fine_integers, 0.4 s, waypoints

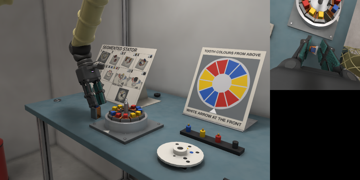R 624 -78 75, 2 -42 -91, -100 -4 0, 30. Base. Camera 92 -854 368, 67 70 -26, 72 -69 0
62420,-7789,7489,20260,-19467,4498,2975,0,0,0

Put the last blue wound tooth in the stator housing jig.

62439,-7813,7466,20270,-19474,4498,0,2,3,-1
